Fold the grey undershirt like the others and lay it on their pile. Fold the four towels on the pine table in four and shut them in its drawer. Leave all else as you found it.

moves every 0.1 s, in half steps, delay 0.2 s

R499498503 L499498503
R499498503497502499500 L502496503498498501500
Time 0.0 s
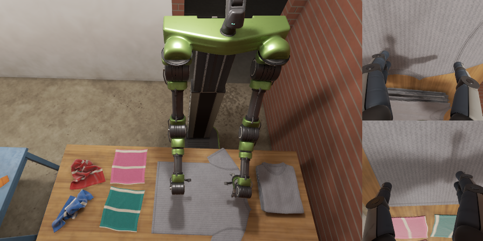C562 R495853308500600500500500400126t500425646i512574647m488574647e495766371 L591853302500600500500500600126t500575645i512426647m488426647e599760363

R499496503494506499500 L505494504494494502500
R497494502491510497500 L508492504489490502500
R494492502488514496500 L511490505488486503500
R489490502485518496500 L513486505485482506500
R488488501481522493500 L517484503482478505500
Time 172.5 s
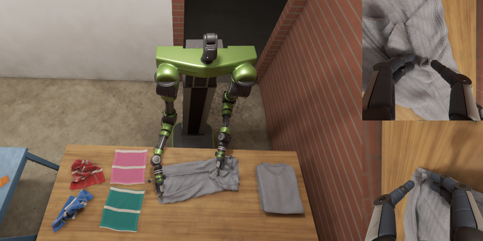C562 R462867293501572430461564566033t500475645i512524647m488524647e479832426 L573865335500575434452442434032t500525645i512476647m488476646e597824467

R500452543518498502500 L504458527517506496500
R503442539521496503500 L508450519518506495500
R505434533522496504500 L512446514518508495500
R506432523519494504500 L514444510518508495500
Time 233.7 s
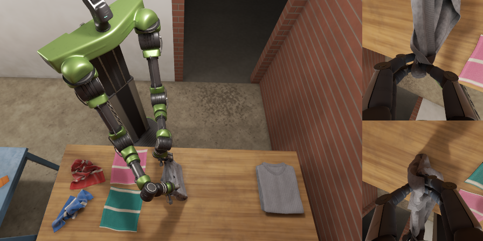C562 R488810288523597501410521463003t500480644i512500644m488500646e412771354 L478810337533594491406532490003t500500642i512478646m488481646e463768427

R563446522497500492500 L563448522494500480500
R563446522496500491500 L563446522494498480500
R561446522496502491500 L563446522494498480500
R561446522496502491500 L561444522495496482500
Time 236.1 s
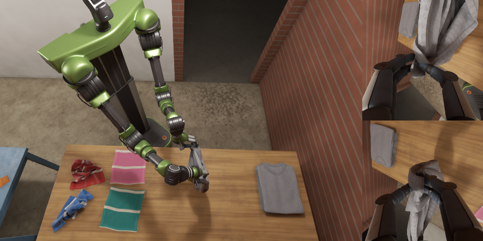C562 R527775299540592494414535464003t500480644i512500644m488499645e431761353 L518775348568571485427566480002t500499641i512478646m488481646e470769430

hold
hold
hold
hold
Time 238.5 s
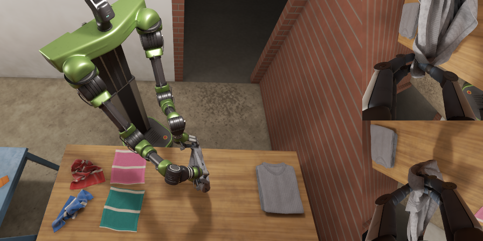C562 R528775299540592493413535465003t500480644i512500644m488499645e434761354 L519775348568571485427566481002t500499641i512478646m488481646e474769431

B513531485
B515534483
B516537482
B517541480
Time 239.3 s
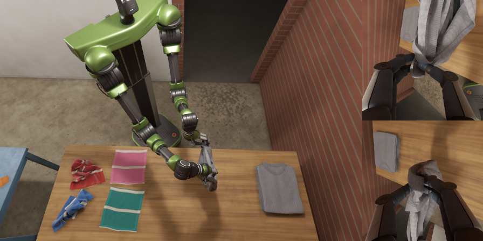C562 R540775301539592490410535473003t500480644i512500644m488499645e451761365 L536775351567571478426566487002t500499641i512478646m488481646e498769438

B525557472
B526559471
B527561470
B528563469
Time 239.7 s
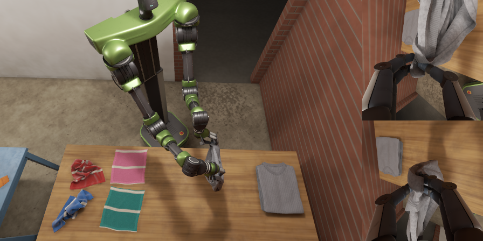C562 R550775302538592487409535480002t500480644i512500644m488500645e466761372 L550775352565571474425566493002t500499641i512478646m488481646e518769441

B530566468
B531568467
B531569466
B531570466
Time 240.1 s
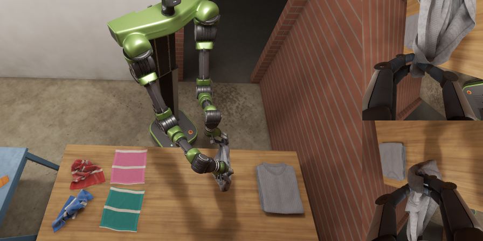C562 R561775302537592483407535488002t500480643i512500644m488500645e484761379 L565775352562571468425566500002t500499641i512478646m488481646e542769444

B532571465
B532572465
B533572464
B533572464
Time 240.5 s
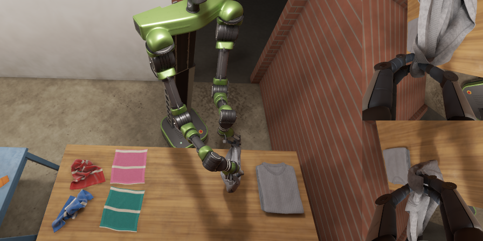C562 R575775301535592480406535497002t500480643i512500644m488500645e504761385 L583775350559571462425566507002t500499641i512478646m488481646e569769444

B533572464
B532573465
B532573465
B532572465
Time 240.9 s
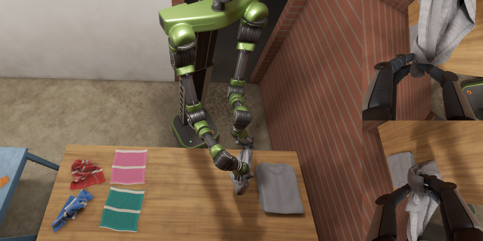C562 R587775299533592477407535507002t500481643i512500644m488500645e526761390 L601775346554571456426566515002t500499641i512478646m488481646e596769441

B532570465
B531569466
B531568467
B530566468
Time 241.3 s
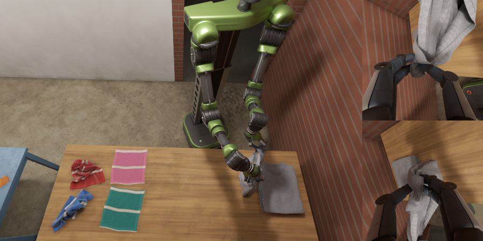C562 R600775295530592473408535516002t500481643i512500644m488500645e549761392 L619775341550571451428565522002t500499641i512479646m488481646e623769436

B529564468
B528562469
B527561471
L499498503 B525558472
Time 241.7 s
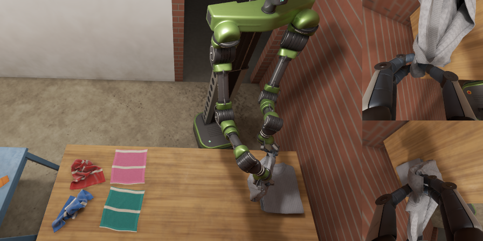C562 R612775290527592471410535525002t500481643i512500644m488500645e569761391 L635775334545571446430565529002t500499641i512479646m488481646e648769428

R499498503501500502500 B524555473
B523552474
B522549476
B520546478
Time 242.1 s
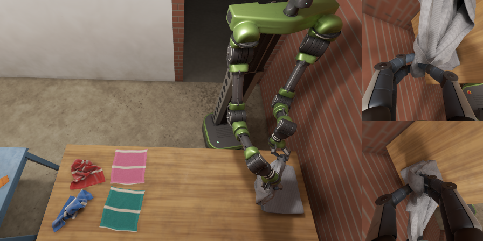C562 R621775285525592469412535532002t500481643i512500644m488500645e587761390 L648775327540571443433565534002t500499641i512479646m488481646e669769420

B519543479
B517539481
B515535483
B513532485
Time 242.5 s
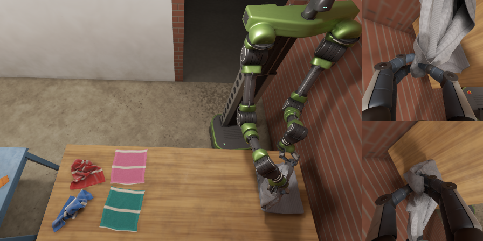C562 R629775281522592468414534538002t500481643i512500644m488500646e602761387 L658775321536571440435565539002t500499641i512479646m488482646e685769412

B512528486
B510524488
B508519490
B507516492
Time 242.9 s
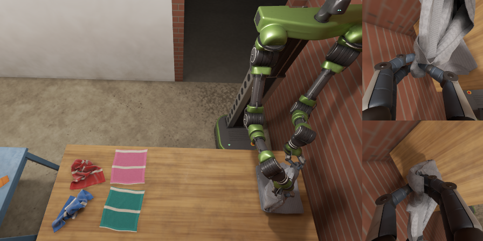C562 R634775277521592467416534542002t500481643i512500644m488500646e612761385 L665775316534571439437565542002t500499641i512479646m488482646e696769406

B505511495
B503507497
hold
hold
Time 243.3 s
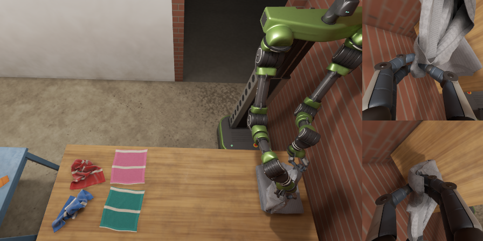C562 R636775276520592466417534544002t500481643i512500644m488500646e616761383 L668775314532571438438565543002t500499641i512479646m488482646e701769403

hold
hold
hold
hold
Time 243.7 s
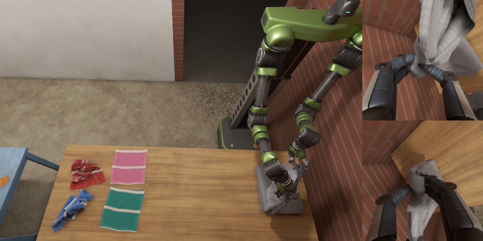C562 R636775276520592466417534544002t500481643i512500644m488500646e617761383 L668775313532571438438566543002t500499641i512479646m488482646e702769402

R504498502
hold
hold
hold
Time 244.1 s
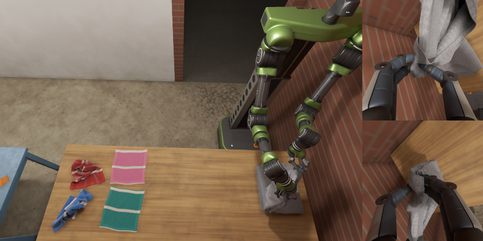C562 R636775275520592466417534544002t500481643i512500644m488500646e617761383 L668775313532571438438565543002t500499641i512479646m488482646e702769402

hold
hold
hold
hold
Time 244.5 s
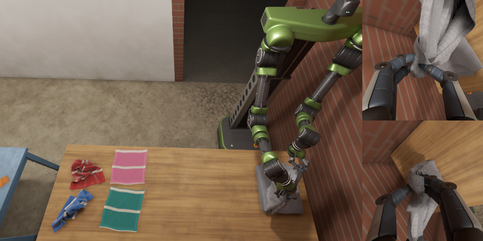C562 R636775275520592466417534544002t500481643i512500644m488500646e617761383 L668775313532571438438566543002t500499641i512479646m488482646e702769402

hold
hold
hold
R503498501500502500500 L507498500499504498500
R504498499500506500500 L513498494498508494500
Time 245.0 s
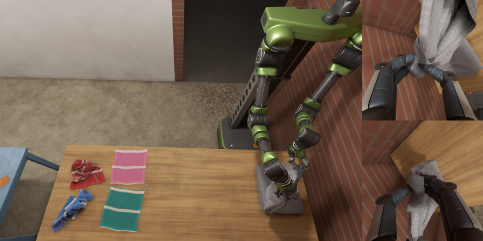C562 R636775275520592466417534544002t500481643i512500644m488500646e617761383 L668775313532571438438566543002t500499641i512479646m488482646e702769402

R507496496502510499500 L521500488499512491500
R510496493502512499500 L526500482498516487500
R510496490502514499500 L532500476497520485500
R514498488502516499500 L537498470495522482500
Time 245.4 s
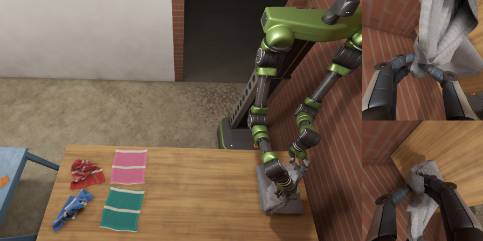C562 R636775275519592466418534546002t500481643i512500644m488500646e617761383 L669775312532570436441567545002t500499641i512479646m488482646e702769402

R515496487502518499500 L541498465497524481500m500521492
R518496488502518499500 L542498462495526479500
R518496488502520499500 L542500459495526479500
R518498488502520499500 L541500458495526479500
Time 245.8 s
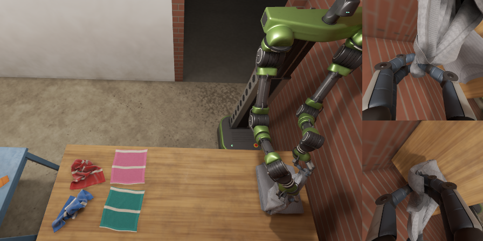C562 R638775273517592466423534554002t500481643i512500644m488500646e619760382 L675775307530566431454573550002t500499641i512479646m488482646e704769401

R520498487502520499500 L543500456495526479500t500482489
R520498487502520499500 L543498454495526479500
R519498485502520499500 L544498451495526479500
R522496485502520499500 L543498449497526481500
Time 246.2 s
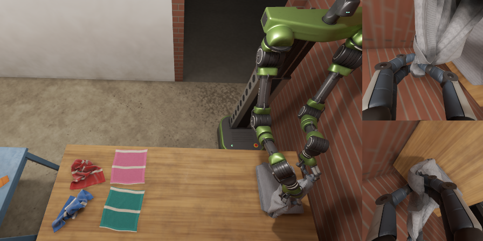C562 R640775270514593465430534563002t500481643i512500644m488500646e622760382 L681775299527561425472579554001t500499641i512479646m488482646e707769399

R522496485502520499500 L543498449499524484500
R522498485502522499500 L543498446499524488500
R523498484502522499500 L544498444500522493500
R526498485499522498500 L544498441501520494500
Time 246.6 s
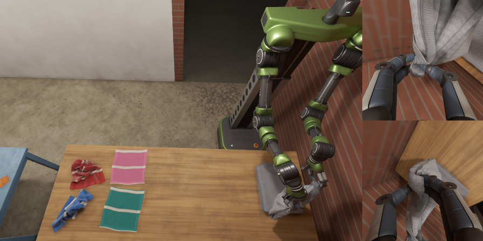C562 R643775267510593465438533571002t500481643i512500644m488500646e624758380 L688775290522557421490582556001t500499641i512479646m488482646e709767396

R528498484499524498500 L546496435502520496500
R529498485499524498500 L546498435502520496500
R528498484499524498500 L545498431502520496500
R530498484499522498500 L543500432502520496500
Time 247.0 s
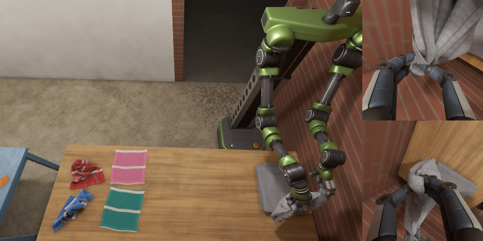C562 R648775264507593465448533579002t500481643i512500644m488500646e628757379 L696776279514557419500582557001t500498641i512479646m488482646e713764390

R529498485500520500500 L539498437502518496500
R527498489500518500500 L534498443503516498500
R522498493498514501500 L527498455502512499500
R515498494497512499500 L522498465502510499500
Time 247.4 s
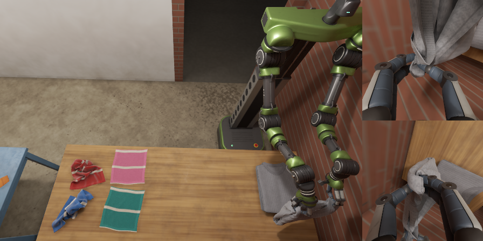C562 R652775260503593464460534585001t500481643i512500644m488500646e632754378 L703776267506558419508581558001t500498641i512479646m488482646e717758382

L514498481
hold
hold
L499496503
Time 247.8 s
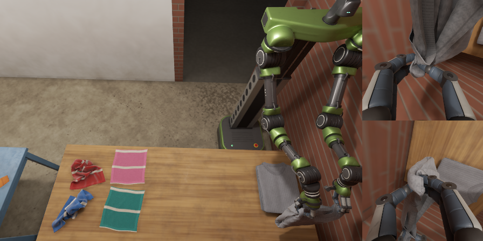C562 R655776258500593464466534588001t500481643i512500644m488500646e635753377 L707776260501559419513580559001t500498641i512479646m488482646e719752377

hold
hold
hold
hold
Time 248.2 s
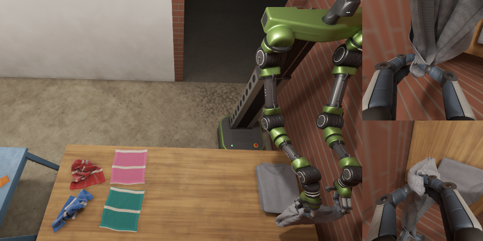C562 R655776258500593464466534588001t500481643i512500644m488500646e635753377 L707776259501559419513580559001t500498641i512479646m488482646e719752377

hold
L498496504
R498498504
hold
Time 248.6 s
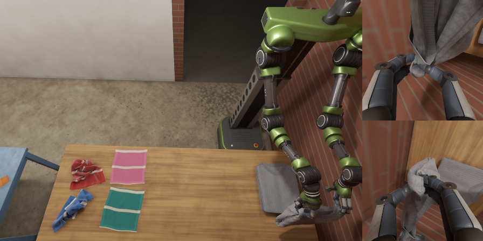C562 R655776258500593464466534588001t500481643i512500644m488500646e635753377 L707776259501559419513580559001t500498641i512479646m488482646e719752377

hold
L499498503
hold
hold
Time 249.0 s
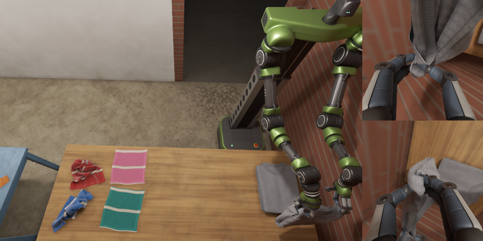C562 R655776259500593464466534588001t500481643i512500644m488500646e635753377 L707776259501559419513580558001t500498641i512479646m488482646e719752377

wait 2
R501506504e500502493 L501508504e499504496
R499524503e500518493 L501524504e499522496
R499544503e501536494 L501544504e501538497
R499556503e499546496 L499556503e501546497
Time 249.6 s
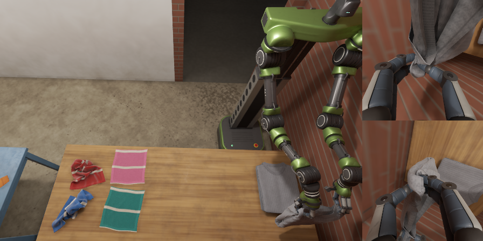C562 R655776259500593464466534588001t500481643i512500644m488500646e635753377 L706777259501559419513580558001t500498641i512479646m488482646e719752377

R499558503e499546496 L501558502e501548497
R501550504e501544494 L499552503e499546496
R501534504500500500500e502540492 L501536504e500540493
L501516504
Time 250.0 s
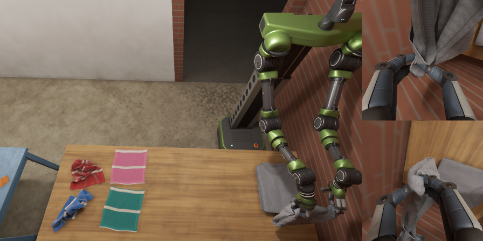C562 R655786258500593464466534588001t500481643i512500644m488500646e635761377 L706786259501559419513580558001t500498641i512479646m488482646e719760377

hold
hold
hold
hold
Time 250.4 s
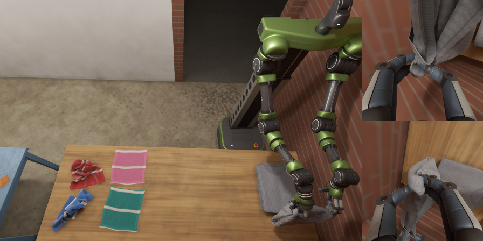C562 R655789259500593464466534588001t500481643i512500644m488500646e635767377 L706790259501559419513580558001t500498641i512479646m488482646e719766377

hold
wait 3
R495500511 L497498509
R492502520 L492500517497500499500
R485504532 L487504528
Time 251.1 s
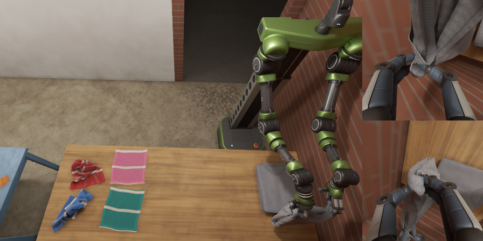C562 R655789259500593464466534588001t500481643i512500644m488500646e635767377 L707790259501559419513580559001t500498641i512479646m488482646e719766377

R485504539500498500500 L486506536494500499500
R485510546 L488510542
R489512551 L489514548494500499500
R492520556498498501500 L493520551497500499500
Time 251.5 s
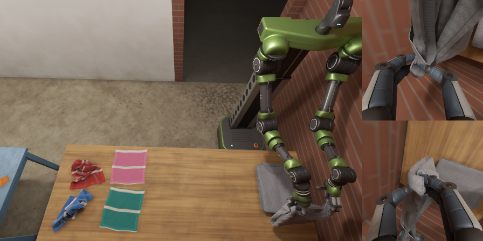C562 R653790262500593464466534588001t500481643i512500644m488500646e634771380 L705790263501558418513581557001t500498641i512479646m488482646e718769380

R496524558 L495524554
R499532559497498502500 L499530556
R502536559496500501500 L500534558503500501500
R500540558496500501500 L503540558
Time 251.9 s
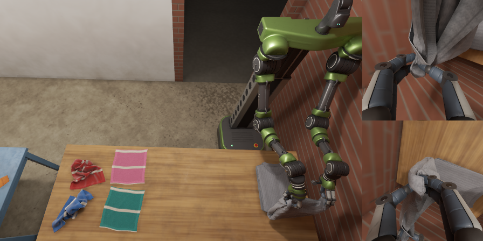C562 R652793271501593463465535587001t500481643i512500644m488500646e632778387 L703793271501556417513582556001t500498641i512479646m488482646e718776387

R502542557496500501500 L502542557
R501544555496500501500 L500546558502500499500
R501548555496500501500 L499548556
R501548555496500501500 L499548556503500501500
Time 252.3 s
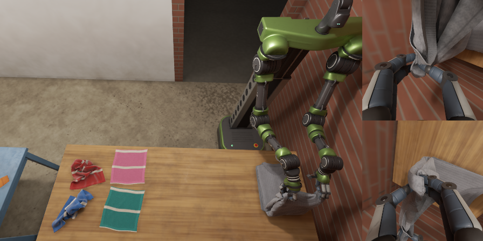C562 R652800281500592461464537586001t500481643i512500644m488500646e631786398 L704800280501557418513581557001t500498641i512479646m488482646e720783395

R501548555496498501500 L501548555
R503546554496498501500 L504548555503500501500
R503546554496498501500 L504548555
R503546554496498501500 L503544554503500501500
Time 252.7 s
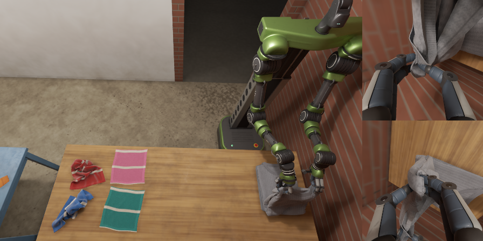C562 R652808289500591458464539585001t500481643i512500644m488500646e630792409 L703808289501558419513581558001t500498641i512479646m488482646e721789404

R500546553496498501500 L500544553504500499500
R500546553494498502500 L500544553504500499500
R500544553494498502500 L500546553504500499500
R500546553494498502500 L501544552504500499500
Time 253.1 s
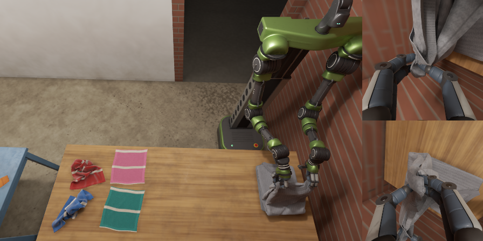C562 R652816298500590456462541583001t500481643i512500644m488500646e628796419 L704816298501559419513580559001t500498641i512479646m488482646e723793413

R501546552496496501500 L501544552504500499500
R502544549496496501500 L502544549504500499500
R503542547496496501500 L501542548504500499500
R502538542496498501500 L502538542i500517494
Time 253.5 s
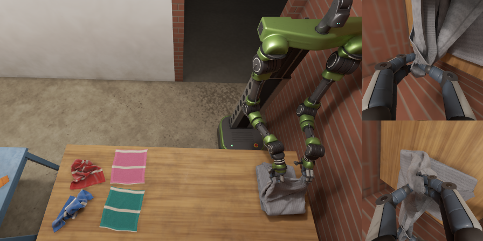C562 R652824307500588453461543581001t500481643i512500644m488500646e626799430 L704824307501562421513578561001t500498641i512479646m488482646e724796421

R500534536 L501532538503500501500
R500526529497498502500 L501526530503500501500
R501520523 L500520522503500501500
R501512516 L500512514
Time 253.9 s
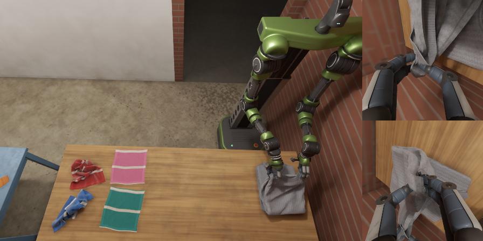C562 R653831314501587451459545580001t500481643i512500644m488500646e625801439 L704832314502563422513577563001t500498641i512479646m488482646e726798428

Lm500521491
hold
hold
hold
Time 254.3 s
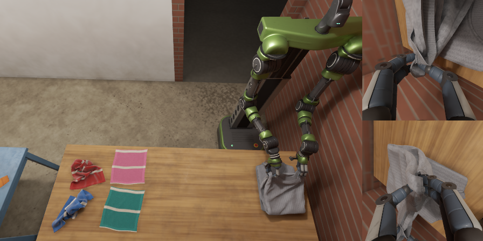C562 R653834317500587450458545579001t500481643i512500644m488500646e624801442 L704834317501564423513576564001t500498641i512480646m488482646e727799430

L501498502
hold
L503500501
R500500500
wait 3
R501500512 L499502513
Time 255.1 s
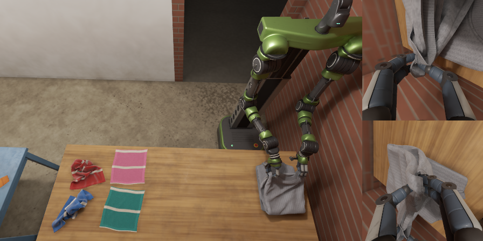C562 R653834317500587450458545579001t500481643i512500644m488500646e624801442 L705835317501564423513576564001t500498641i512480646m488482646e727799430

R501504523497500499500 L499504523503500501500
R501512538 L500512536
R503520547496498501500 L500518543504502499500
R504526548 L503526547504502499500
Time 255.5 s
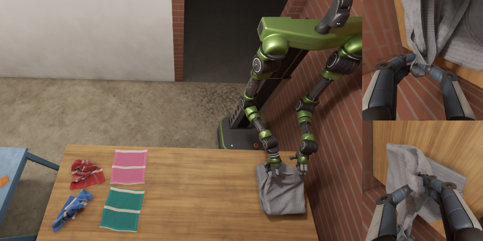C562 R653835318500587450458546579001t500481643i512500644m488500646e624801443 L704835319501565424513576564001t500498641i512480646m488482646e727799431

R501532545496498501500 L502530542506500501500
R503536539496498501500 L503536539506500501500
R502542535 L502540535507500500500
R502546532498496501500 L502546532
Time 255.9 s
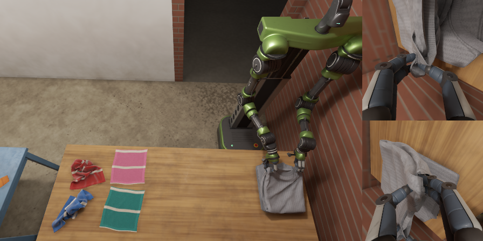C562 R653839326501585448457547577001t500481643i512499644m488500646e622801451 L705840326501567426513574566001t500498641i512480646m488482646e729800437

R503550529498496501500 L502548528504500499500
R501550526 L504550527504500499500
R501548523498498501500 L501548523506500501500
R501542519 L501542519
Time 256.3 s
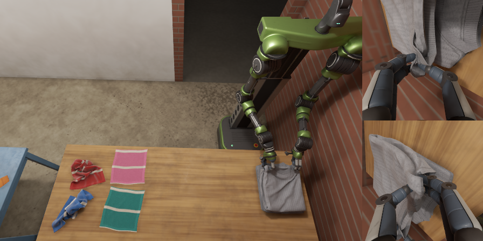C562 R654848331501585447455548576001t500481643i512499644m488500646e620801456 L705848331501569428513572569001t500499641i512480646m488482646e730801441

R503534515499498503500 L500534514503500501500
R501520509 L501520509
hold
hold
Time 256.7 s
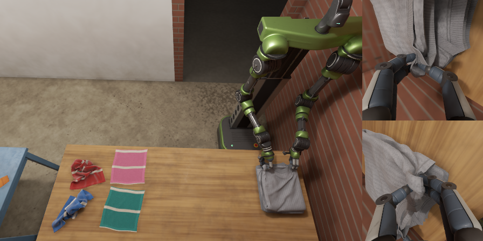C562 R654855334501585447454548575001t500481643i512499644m488500646e619801458 L705855334501571429513570570001t500499641i512480646m488482646e730801442

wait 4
Rt500522490m500482489
Rt500516494i500494496m500491494 Lt500492495i500512496m500515494
Rt500504499i500510500m500509499 Lt500510502i500504499m500504498
Rt500496502i500521502m500520501 Lt500523504i500499501m500497500
Rt500494503i500522502m500522501 Lt500525504i500497501m500495500
